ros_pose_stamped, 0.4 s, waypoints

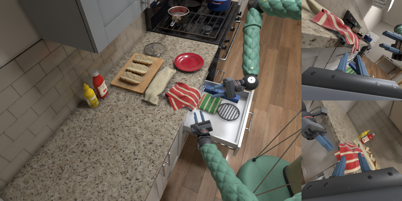R 576 -250 513, 96 17 -21, 26 -39 88, 37. L 651 -174 412, 11 -99 0, -93 -11 34, 24. Base. Camera 805 517 1366, 11 -64 -76, -99 -7 -8
right_pose: {position: {x: 0.5761, y: -0.2500, z: 0.5134}, orientation: {x: 0.619, y: 0.472, z: 0.557, w: 0.289}}
right_gripper: {position: 0.0373}
left_pose: {position: {x: 0.6510, y: -0.1735, z: 0.4118}, orientation: {x: 0.601, y: -0.373, z: 0.438, w: 0.554}}
left_gripper: {position: 0.0242}
base: {forward: 0.0000, left: 0.0000, turn_left: 0.000}

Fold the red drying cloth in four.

right_pose: {position: {x: 0.5757, y: -0.2498, z: 0.5136}, orientation: {x: 0.619, y: 0.472, z: 0.557, w: 0.289}}
left_pose: {position: {x: 0.6569, y: -0.2135, z: 0.4108}, orientation: {x: 0.605, y: -0.366, z: 0.415, w: 0.572}}
